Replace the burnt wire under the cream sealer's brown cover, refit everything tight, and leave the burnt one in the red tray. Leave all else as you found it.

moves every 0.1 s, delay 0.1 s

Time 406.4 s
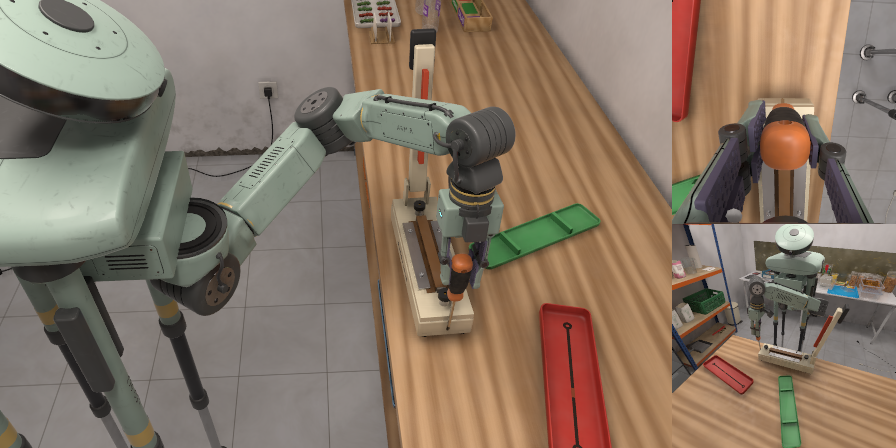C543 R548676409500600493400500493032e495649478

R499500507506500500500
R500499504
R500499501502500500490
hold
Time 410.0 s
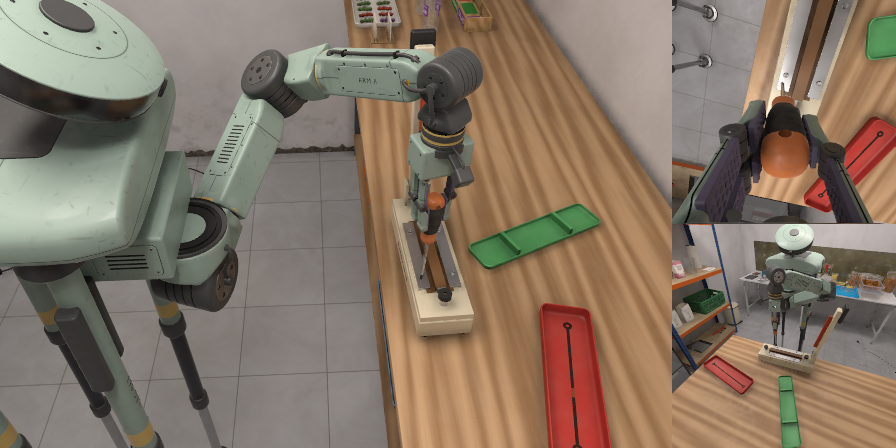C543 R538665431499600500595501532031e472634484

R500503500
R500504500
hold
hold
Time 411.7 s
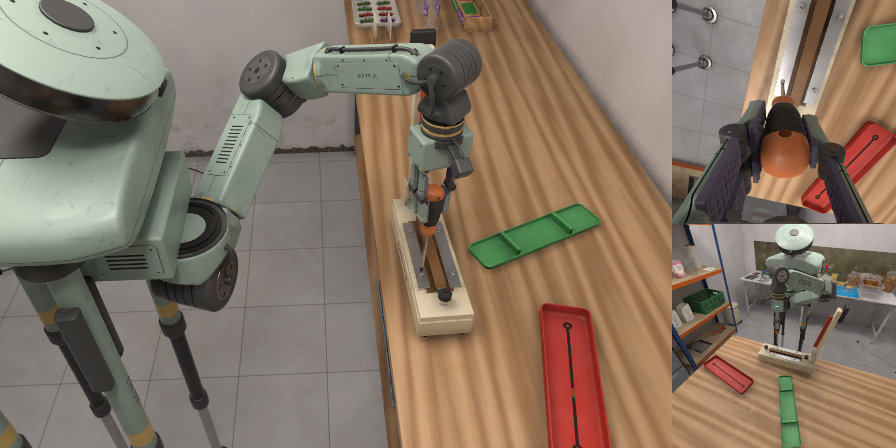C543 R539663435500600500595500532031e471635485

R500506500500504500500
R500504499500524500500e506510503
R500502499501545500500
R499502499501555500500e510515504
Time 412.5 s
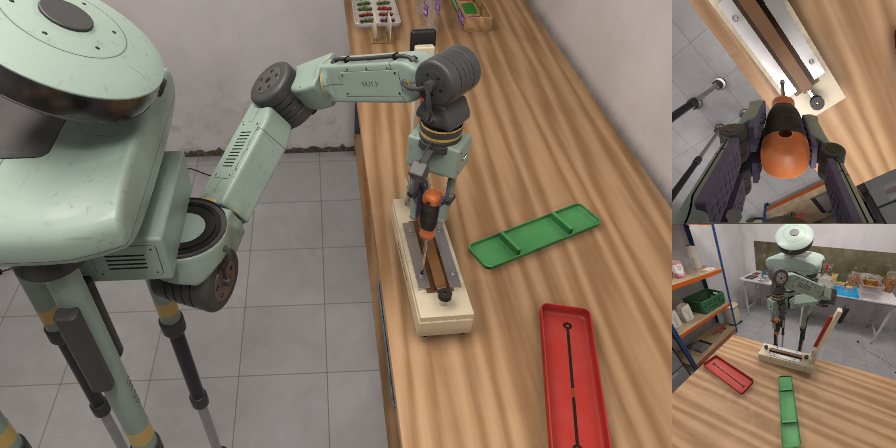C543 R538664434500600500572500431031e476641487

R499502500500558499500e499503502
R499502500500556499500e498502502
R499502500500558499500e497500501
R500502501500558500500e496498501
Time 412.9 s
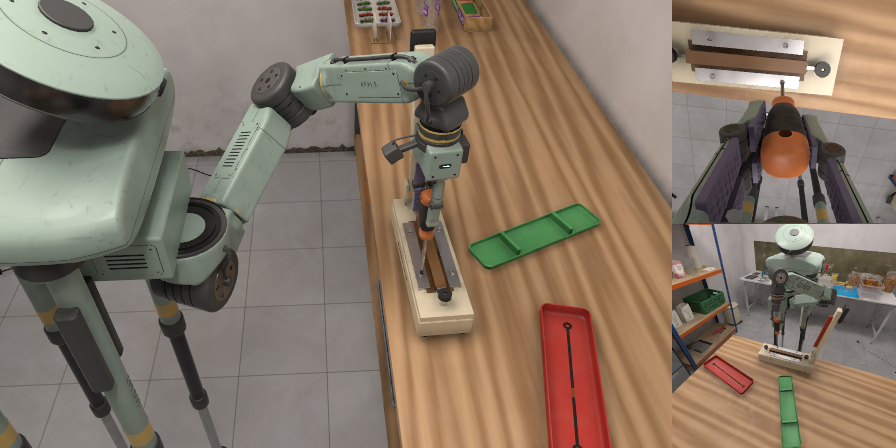C543 R537664434500600500505500400031e475641487

R500502501500557500500e498501502
R500502501499557499500e497501502
R500502501499558499500e496501502
R500502501499558500500e499504502
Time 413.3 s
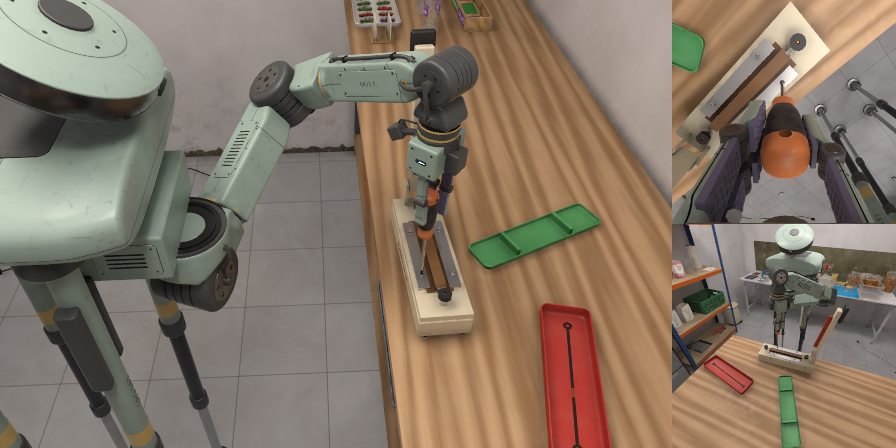C543 R537664435500600501428500430031e475641487

R501502501500557500500e500504502
R501502501499556500500e499501501
R501502501499557500500e496498501
R501502501499557500500e499501501
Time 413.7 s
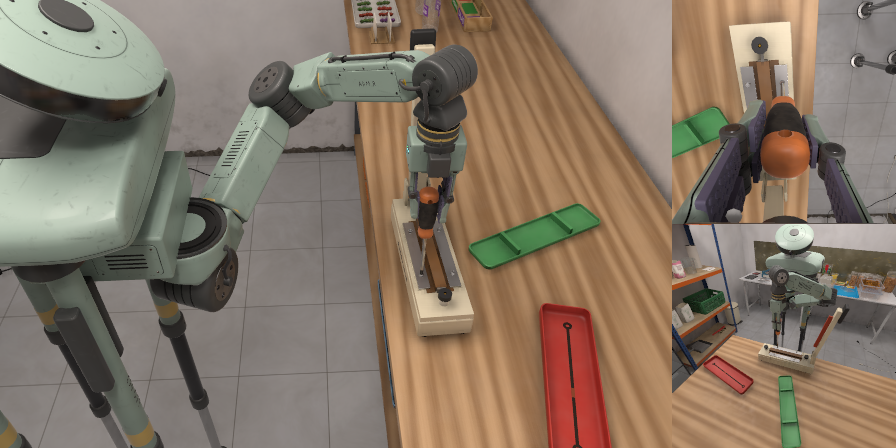C543 R537664435500600501400500510031e474641488

R501502500500558500500e501503501
R502502500500558500500e500501500
R502502500500554501500e503504501
R501502500499534500500
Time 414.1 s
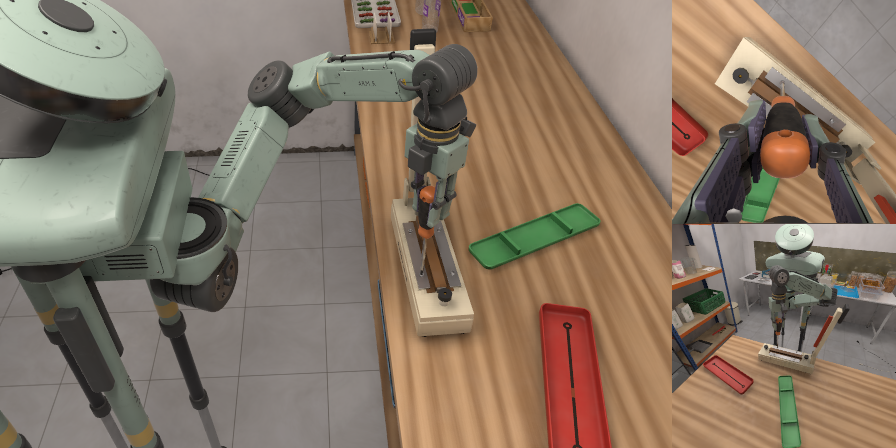C543 R538665436500600501450500587031e475641488

hold
R500502500500502500500
hold
R500501500
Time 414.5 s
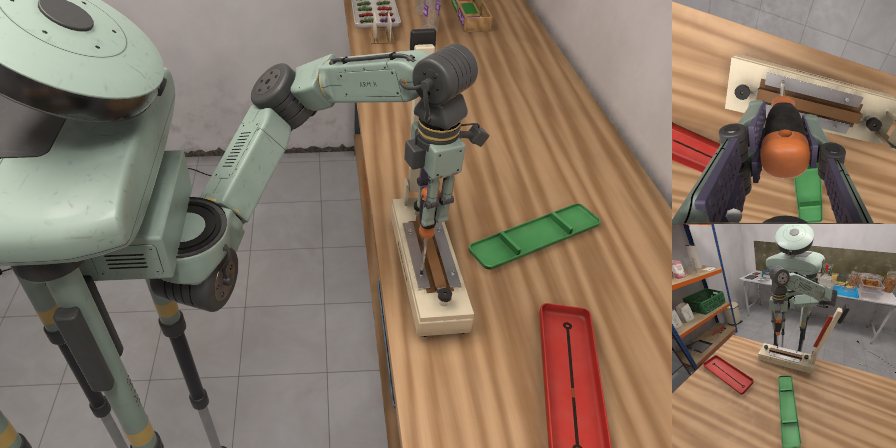C543 R538665436501600501468500595031e475642488

R500498500
R500494500499496500500
R499494500499477500500e491485496
R499497500500455500500e482475494
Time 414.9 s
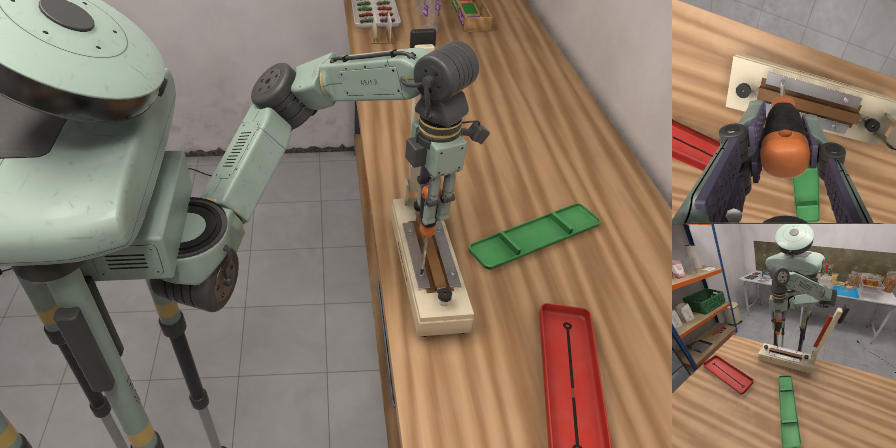C543 R538663435500600500462500592031e475642488

R499498499500446500500
R499499499500445500500e490487496
R499500499500443500500e498498499
R499500499500442500500e501501500
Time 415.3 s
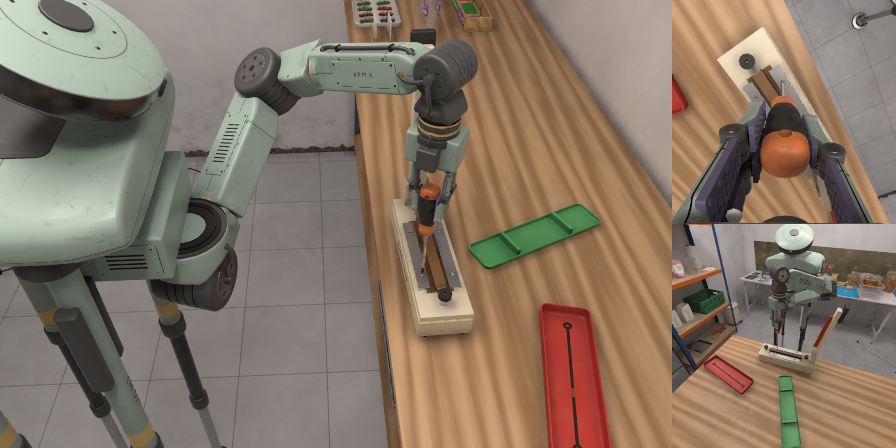C543 R538663435500600500407500536031e469633485

R499500499500443500500e501501501
R500500498500443500500e500499500
R500500498500444500500e500499499
R500500499500444500500e502502500
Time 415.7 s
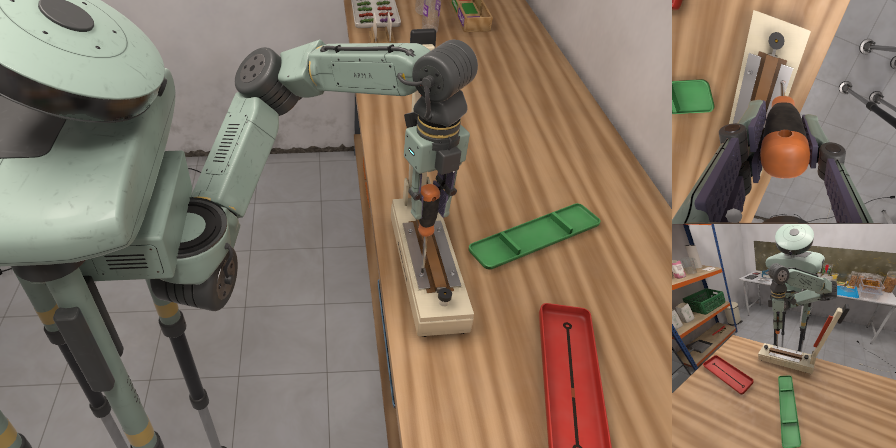C543 R537663435500600500411500453031e469633485

R501499499500443500500e502501500
R501499499499444500500e499497499
R501500499500443500500e499498499
R501500500500442500500e502502500
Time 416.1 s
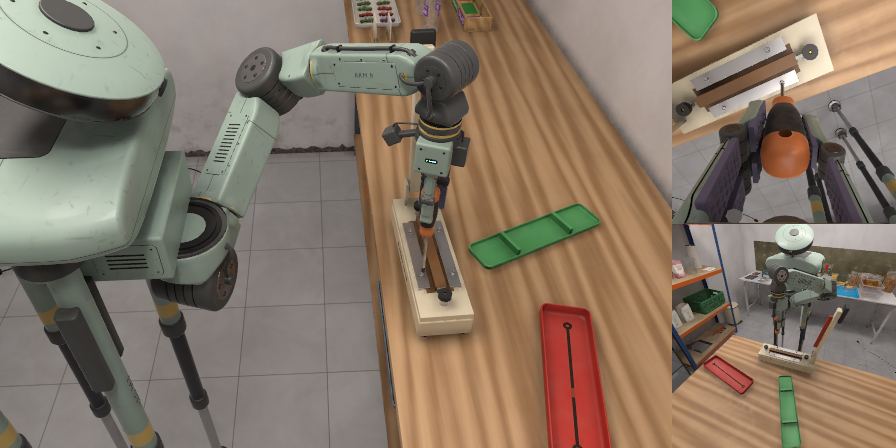C543 R538663434500600500477500403031e470633485

R502500500500443500500e502501500
R501500500500443500500e499497499
R501500500500443500500e499498499
R501499501500444499500e502503501
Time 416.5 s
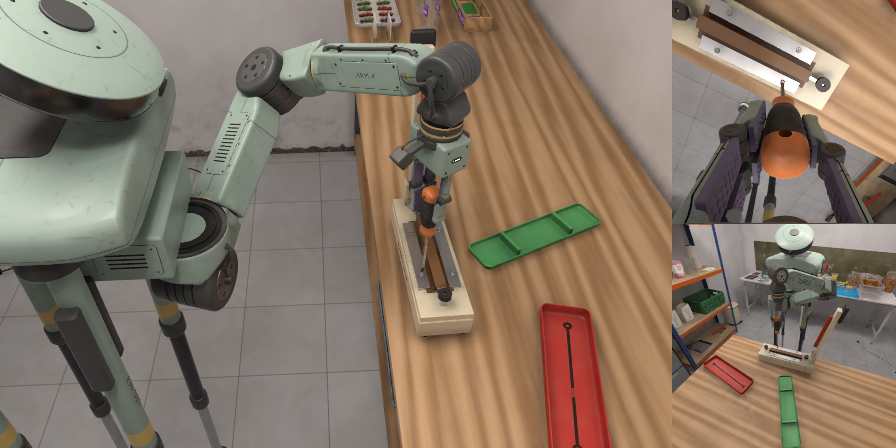C543 R538663434500600500559500419031e470632485

R501500501500443499500e501502501
R501500501500444500500e498497499
R501499501500444500500e499498499
R500500501500448500500e499500501
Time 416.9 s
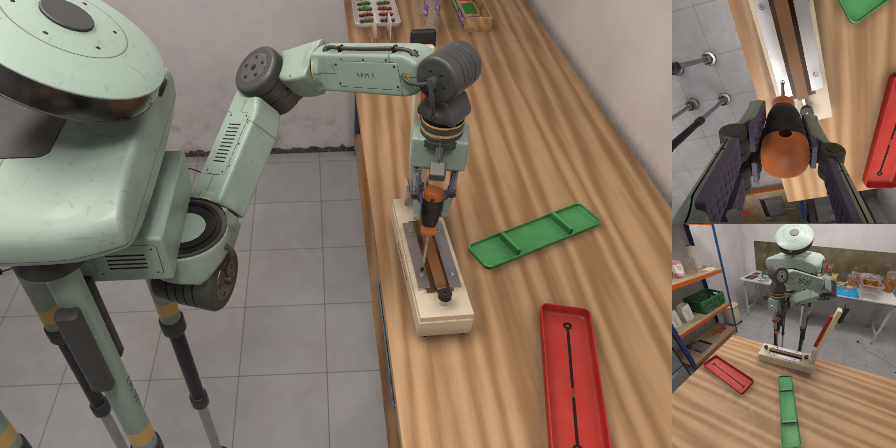C543 R539663435500600501600500492031e470632484

R500505501499468500500
R500508500500492500500
R500506499500522500500
R500502499500545500500
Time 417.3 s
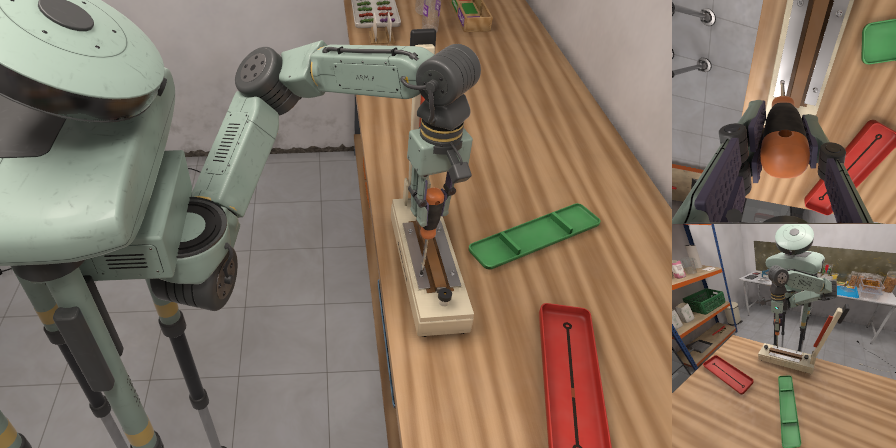C543 R539665435500600500597500524031e470633485

R500502500500555500500e517525506
R500502500500557500500e509514503
R499502499500557500500e501503501
R499502499501557500500e500502501
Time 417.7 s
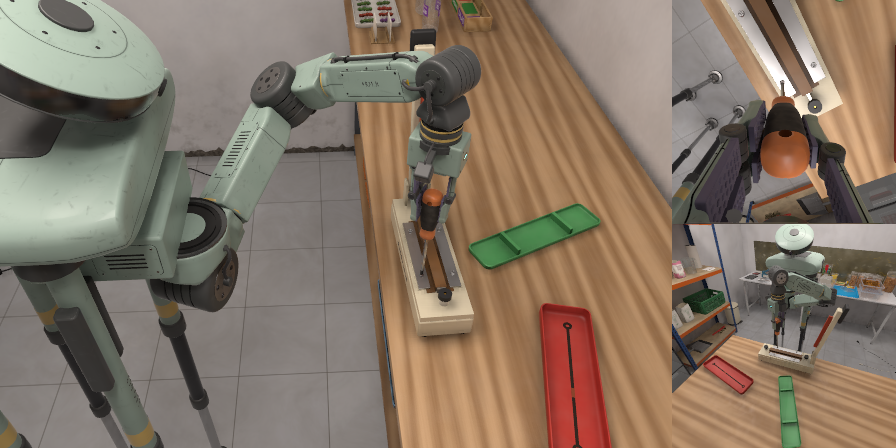C543 R538665434500600500585500447031e475641487

R499502500501557500500e500502501
R500502500500559500500e498500501
R500502501500558500500e498500501
R500502501500557500500e500503501
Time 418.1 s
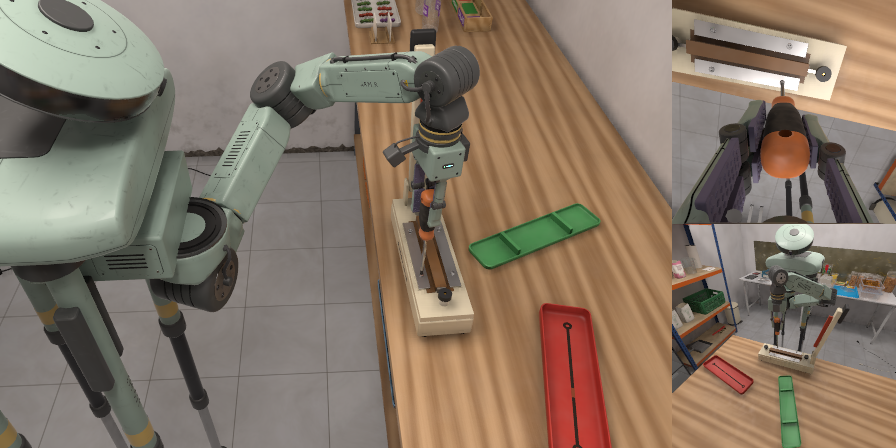C543 R538665434500600500515500401031e475641487

R500502501500557500500e498501501
R500502501500557499500e497500501
R499502501500557499500e496499502
R500502501500558499500e498501502
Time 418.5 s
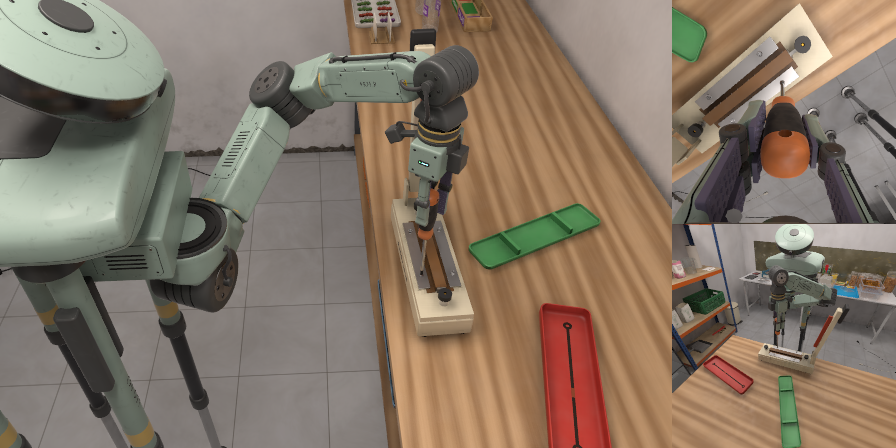C543 R537665435500600500435500424031e475641487

R501502501500557500500e498501501
R501502501500557500500e498500500
R501502501500558500500e500503502
R501502501500558500500e501504502
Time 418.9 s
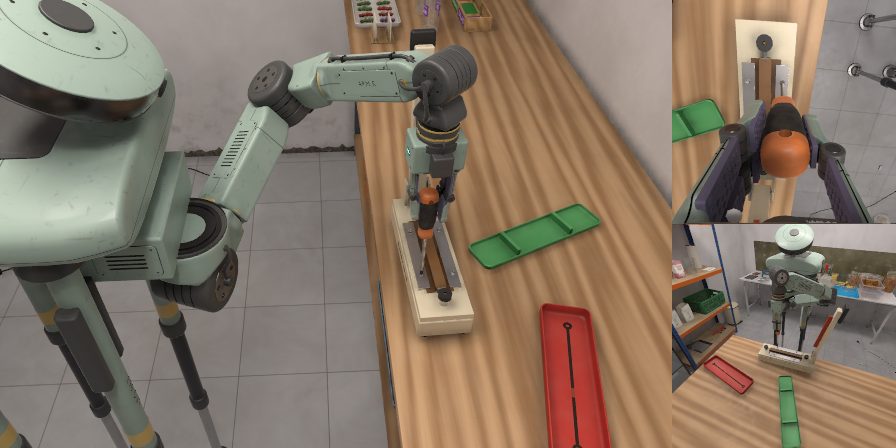C543 R537665435500600501400500509031e474641488

R501502501500558500500e499501501
R502502501499558500500e500502501
R502502500500558500500e501503501
R502502500500553500500e499498499
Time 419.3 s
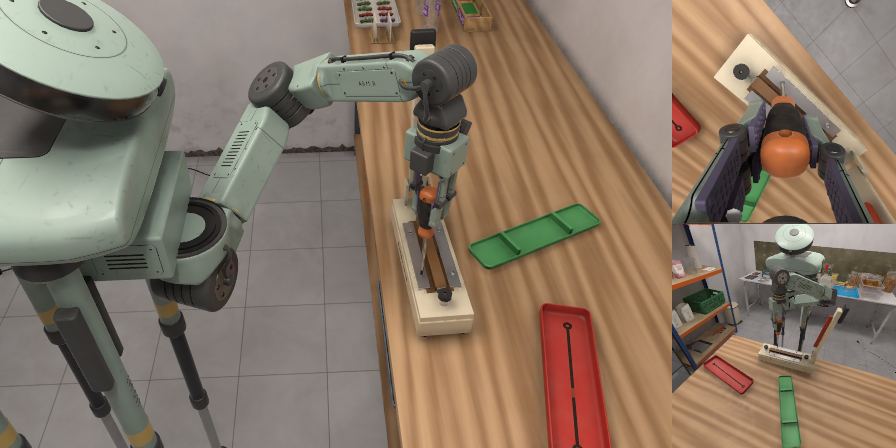C543 R538665436500600500434500575031e474641488

R501502500500533500500e496495499
R500502500500513500500
hold
hold
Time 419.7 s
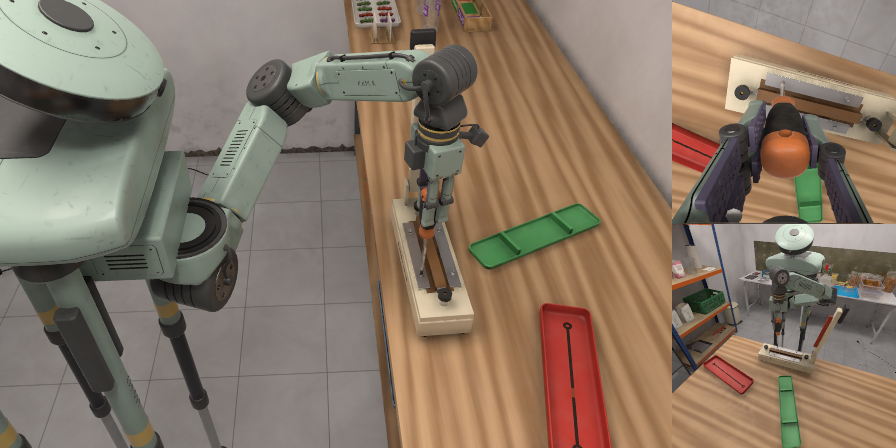C543 R538665435501600501468500595031e474640487

R501498500
R501494500499497501500
R500494500500477500500e492486496
R498496499500455500500e483477494
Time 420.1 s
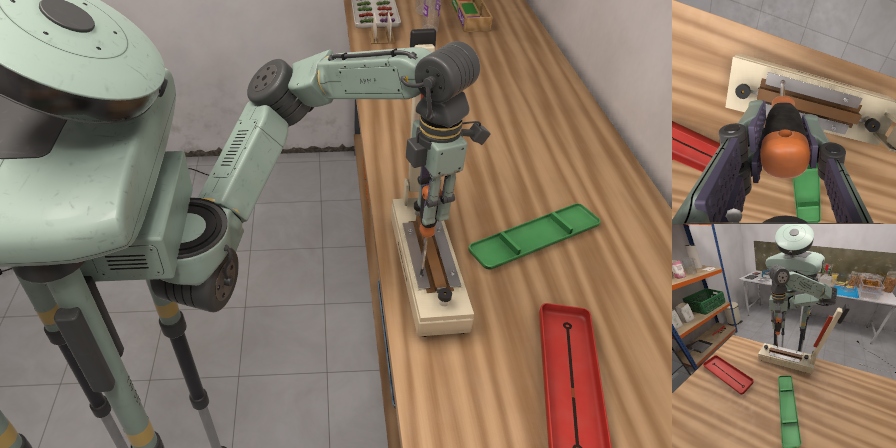C543 R538663436500600500462500592031e474640487

R498498499500446500500e488485496
R499499499500443500500e496495499
R500501500500444500500e500501501
R499500499500444500500e498499500
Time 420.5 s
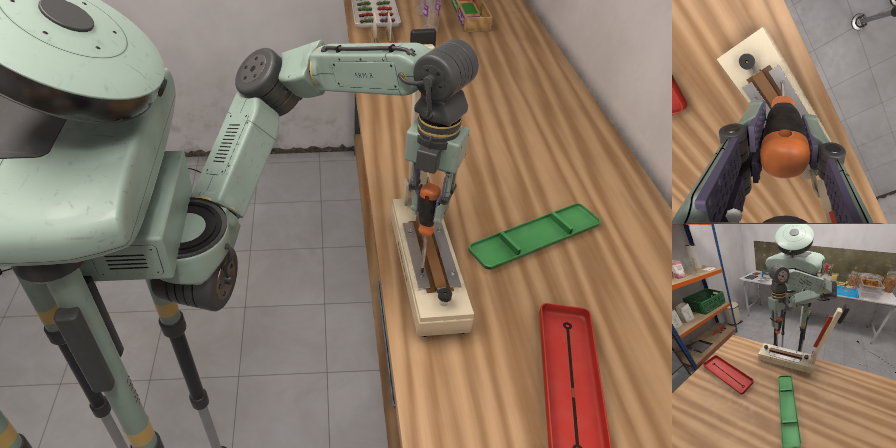C543 R538663435500600500407500536031e470633485

R499500499500443500500e499500500
R500500499500444500500e500500500
R500500499500444500500e501501500
R500499498500443500500e500498499
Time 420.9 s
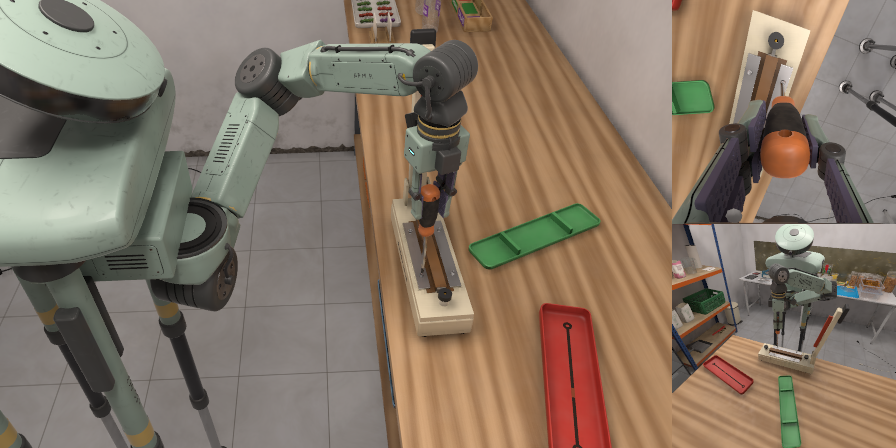C543 R537663435500600500411500454031e469633485

R501499498500443500500e500499499
R501500499500444500500e501499499
R501500500500444500500e501501500
R501500500500443500500e500499500
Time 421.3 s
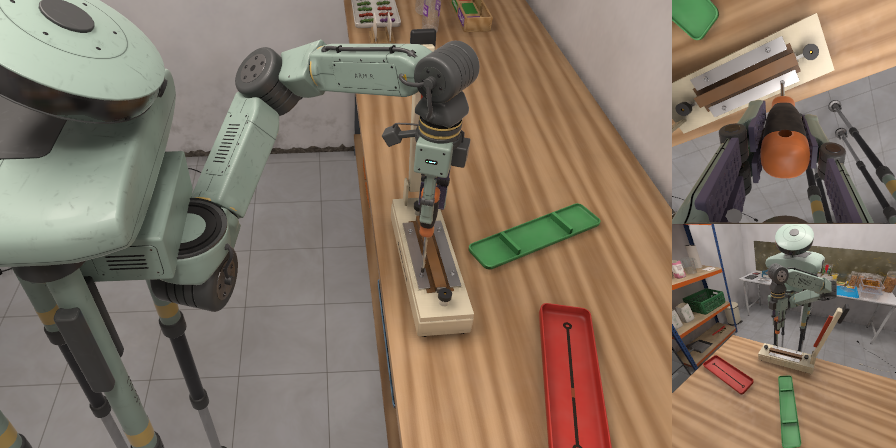C543 R538663434500600500477500403031e470633485

R501500500500443500500e500500500
R501500500500443500500e502503501
R502500500500443499500e502502501
R502499500500442499500e498497499
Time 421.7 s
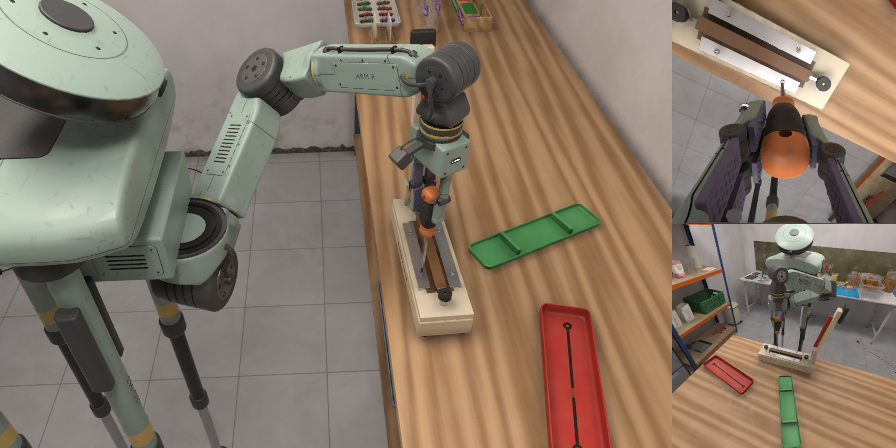C543 R538663434500600500559500419031e470633485

R501499501500443500500e499498499
R500500501499444500500e502503501
R501500501499443500500e501502501
R500500501500447500500e499499500
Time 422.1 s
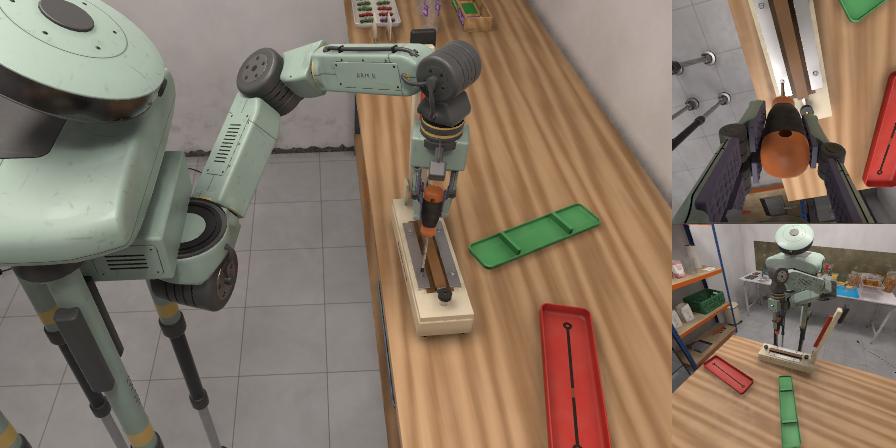C543 R539663435500600500600500492031e470633485

R500504501500468500500
R500508500500493500500
R500506500500522500500
R500502499500545500500e510516505
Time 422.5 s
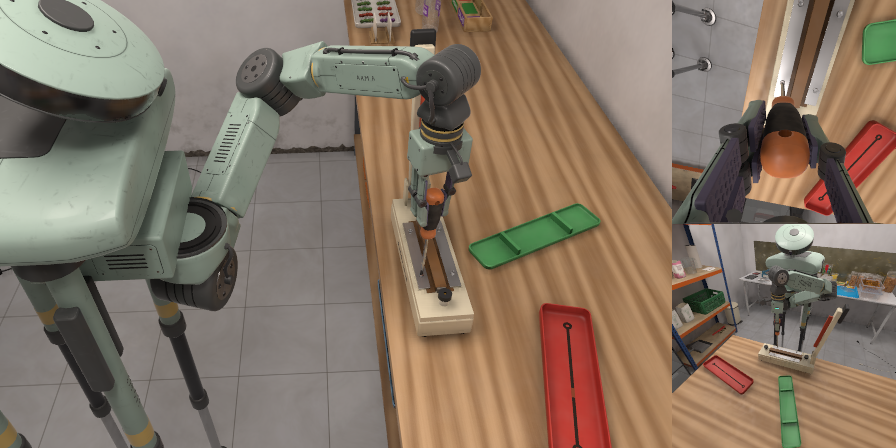C543 R539665435500600500597500525031e470633485

R500502499500555500500
R500502499500557500500e510514503
R500502499500558500500e505508502
R499502500500557499500e500503502
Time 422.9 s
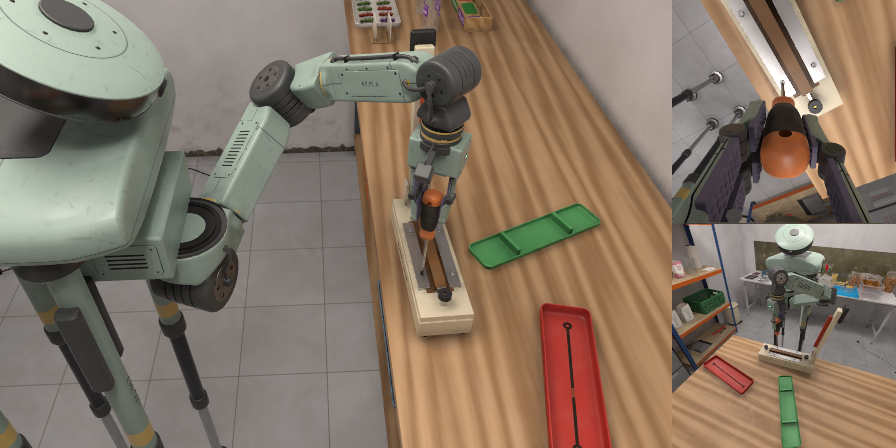C543 R538665434500600500585500447031e475640487

R499502500500558499500e497500501
R499502500500557500500e499501501
R500502500500558500500e501503501
R500502500500557500500e498501501
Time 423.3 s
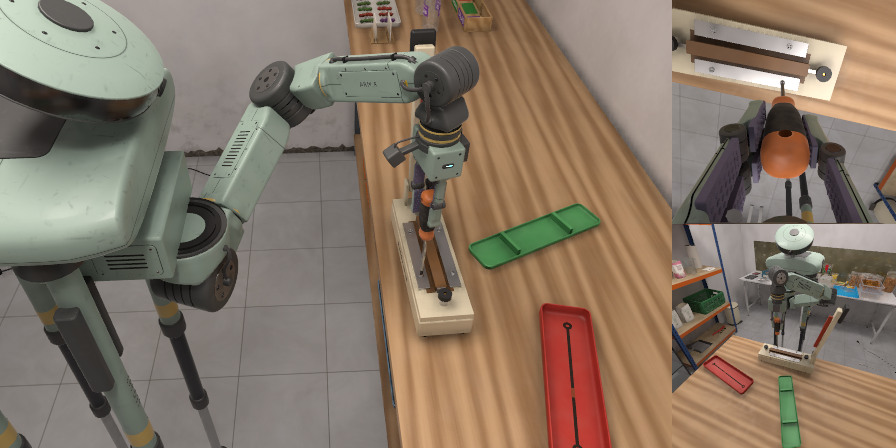C543 R538665434500600500515500401031e475641487

R499502501500557499500e498501501
R499502501500558499500e499503502
R500502501500558500500e499502502
R501502501500558500500e499500501
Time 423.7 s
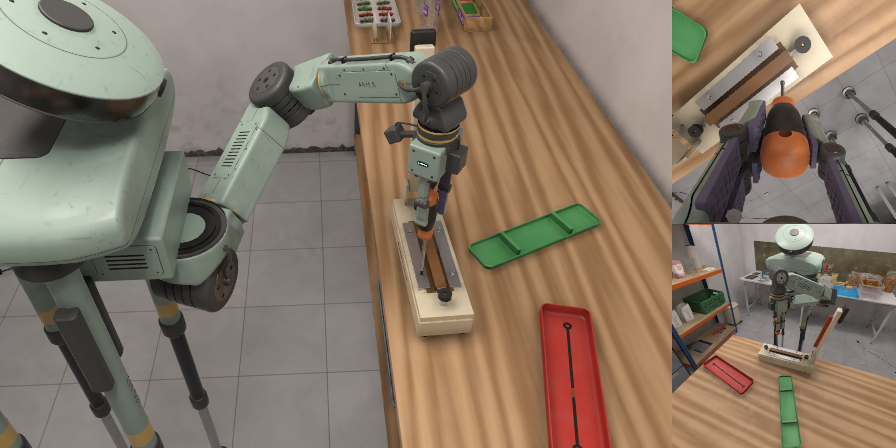C543 R537665435500600501436500423031e475641488

R501502501500558500500e497499501
R501502501500558500500e498501501
R501502501499558500500e498501501
R501502501499558500500e498501501
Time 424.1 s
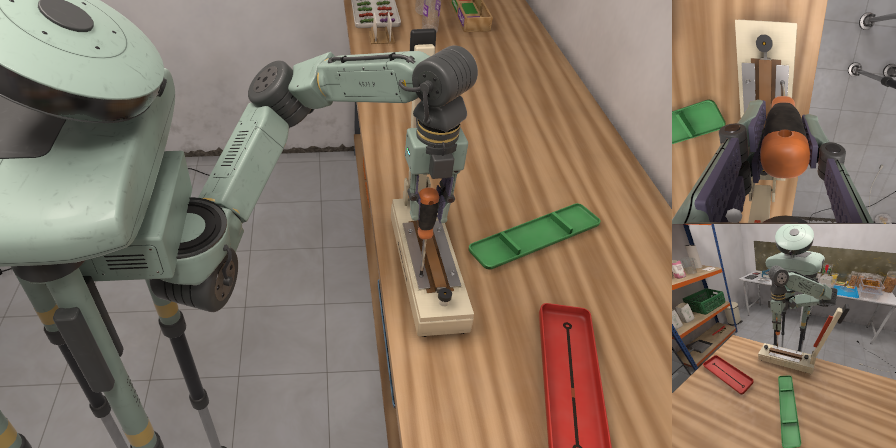C543 R537665435500600501400500498031e474641487

R501502501499558500500e501504502
R501502500500557500500e501503501
R501502500500557500500e499500500
R502502500500554500500e503504501
